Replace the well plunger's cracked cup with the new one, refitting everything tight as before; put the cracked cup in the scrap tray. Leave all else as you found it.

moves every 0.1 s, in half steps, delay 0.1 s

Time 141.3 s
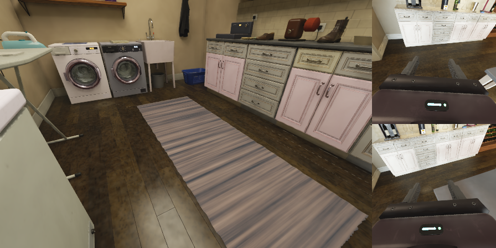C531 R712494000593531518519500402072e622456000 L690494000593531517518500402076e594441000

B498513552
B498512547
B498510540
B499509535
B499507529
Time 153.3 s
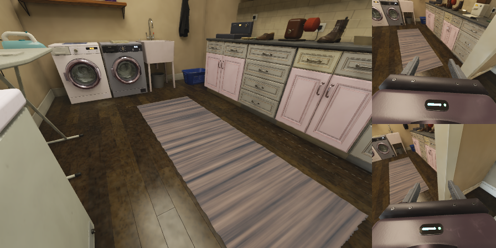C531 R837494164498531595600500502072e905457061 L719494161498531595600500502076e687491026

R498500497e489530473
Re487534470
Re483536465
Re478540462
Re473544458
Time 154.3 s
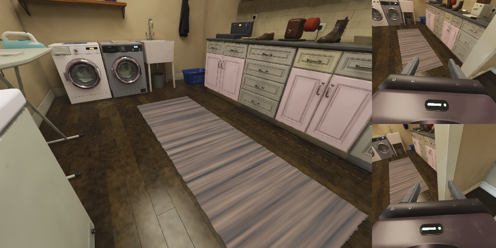C531 R837494164498531595600500502072e889480039 L719494161498531595600500502076e687490026

Re433546456
Re428544459
Re423542463
Re417538468
Re412532472
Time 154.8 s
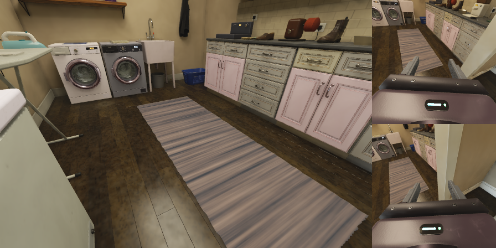C531 R837494164498531595600500502072e868492028 L719494161498531595600500502076e687490027

R500500497e412528477
Re422520484
hold
hold
hold
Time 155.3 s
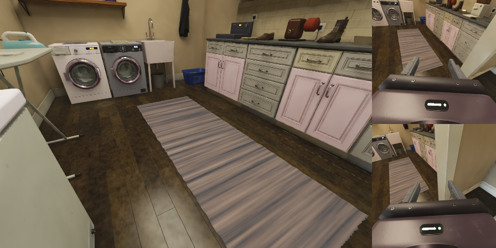C531 R837494163498531595600500502072e853496024 L719494161498531595600500502076e687490027

hold
hold
B502499502
B508497508
B518494517
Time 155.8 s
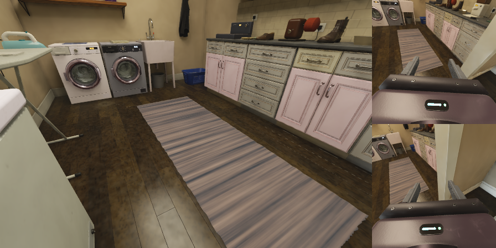C531 R836493164498531595600500502072e854496026 L719494161497531595600500503076e688490027

B528491527
B537488535
B544486542
B550485547
B554484551
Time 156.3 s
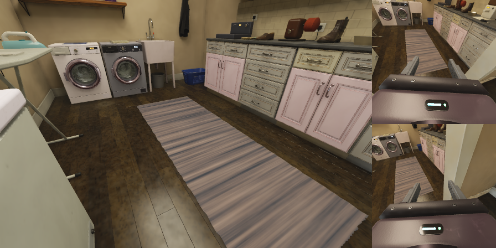C531 R826494186487531594599500513072e858496050 L710494170487531594599500514076e693490033

B556484554
B556484554
B554484552
B551485548
B545486544
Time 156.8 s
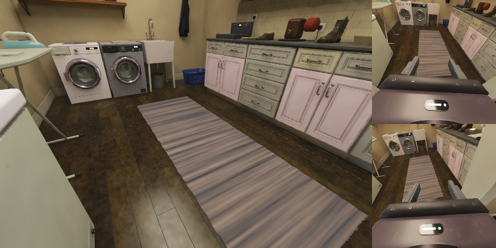C531 R798494228467531589594500535072e860496105 L688494186466532589594500535076e703490050

B538488537
B530491529
B521493520
B512496512
hold
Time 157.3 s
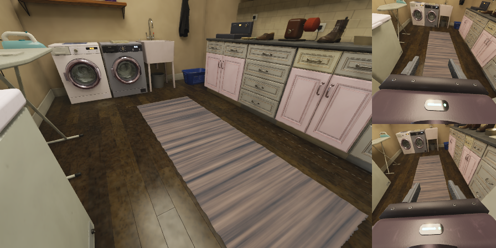C531 R781494246457531585589500545072e857496126 L676494192457532584589500546076e706490056

B502500500
B504500499
B507500500
B510500500
B513500500
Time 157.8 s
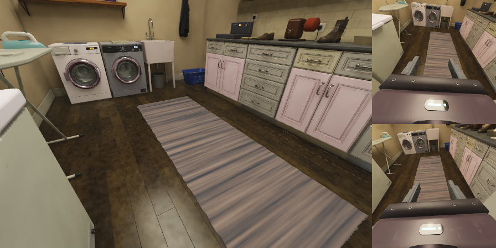C531 R779493248456531585589500546072e855496131 L674493193456531584589500546076e705490060

B516500500
B518500500
B520499500
B522499500
B524500500
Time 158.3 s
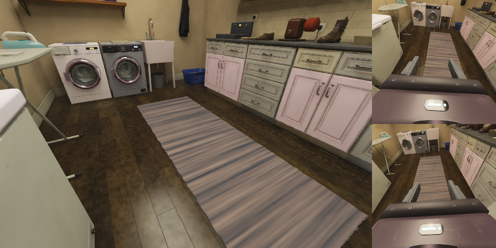C531 R774494257456531585589500546072e850496140 L670494202456531584589500546076e700490069

B526500500
B529500500
B532500501
B534500501
B536500500
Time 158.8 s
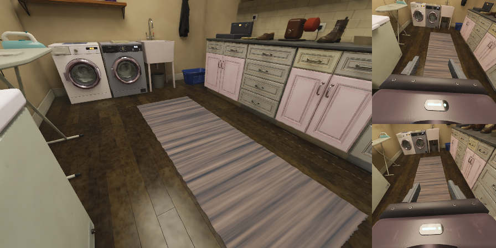C531 R768494269456531585589500546072e844496152 L663494215456531584589500546076e694490080

B538500500
B539500500
B541500500
B544500500
B546499500
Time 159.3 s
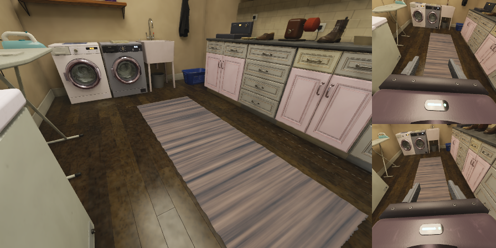C531 R758494288456531585589500546072e834496171 L653494234456531584589500546076e684490099

B547499500
B549500500
B551500500
B552500501
B553500501
